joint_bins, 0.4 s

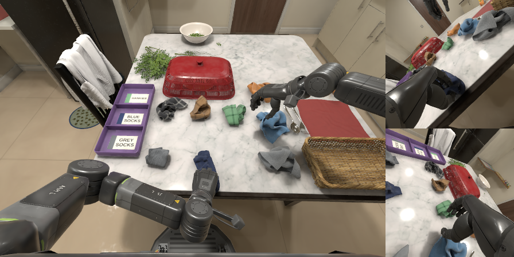R joints 89 62 -99 101 88 -42 -1, 502 -254 179, 0 1 -100, 77 64 1, 44, tips 15 18 124, 21 76 125, 4 77 125, -12 77 122, -27 79 109. L joints 45 13 -105 117 -12 -94 93, 281 -62 23, 22 -6 -97, -94 25 -22, 14, tips 16 -37 122, 21 -64 124, 4 -68 124, -13 -67 121, -28 -69 109. Torso joints 320. Base. Head 0 52. Camera 77 -2 643, 60 0 -80, 0 -100 0

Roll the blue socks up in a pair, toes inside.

128 128 128 128 128 128 128 116 128 128 128 128 128 128 128 128 128 128 128 128 128 128 128 128 128 133 127 138 130 125 91 127 135 129 128 123 129 128 125 129 128 125 128 128 125 128 128 128 128 128 128 128
